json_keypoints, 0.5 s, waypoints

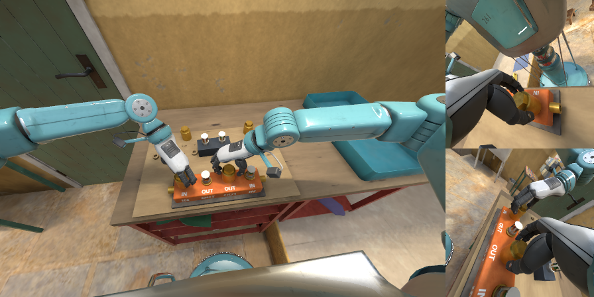R 398 -62 116, -2 0 -100, 35 94 0, 49, tips 15 15 124, 24 78 125, 7 80 126. L 401 89 117, 2 0 -100, 74 67 1, 49, tips 17 -15 125, 24 -79 125, 7 -79 125. Base. Head -8 51. Camera 159 -10 537, 62 -8 -78, -13 -99 0
{"right": {"points": [400.1, -62.6, 235.9, 385.5, -94.7, 116.1, 409.8, -30.0, 115.8], "thumb": [14.5, 14.7, 124.4], "index": [23.6, 78.1, 125.0], "middle": [6.7, 79.5, 125.9]}, "left": {"points": [398.7, 89.3, 236.5, 426.1, 112.3, 116.9, 375.0, 66.2, 116.2], "thumb": [16.6, -15.0, 124.6], "index": [23.6, -78.9, 125.5], "middle": [6.7, -78.8, 125.3]}, "base": [0.0, 0.0, 0.000], "head": [-0.132, 0.893]}

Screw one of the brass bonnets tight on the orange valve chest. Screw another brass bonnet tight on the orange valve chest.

{"right": {"points": [402.5, -61.4, 237.4, 415.5, -92.8, 117.2, 383.8, -31.2, 117.7], "thumb": [14.1, 14.6, 124.3], "index": [23.6, 78.3, 125.0], "middle": [6.6, 79.4, 124.9]}, "left": {"points": [398.9, 88.5, 235.4, 400.2, 124.4, 115.7, 401.0, 55.2, 115.0], "thumb": [15.0, -15.1, 124.6], "index": [23.6, -79.1, 125.5], "middle": [6.7, -79.0, 125.3]}, "base": [0.1, 0.0, 0.000], "head": [-0.131, 0.892]}
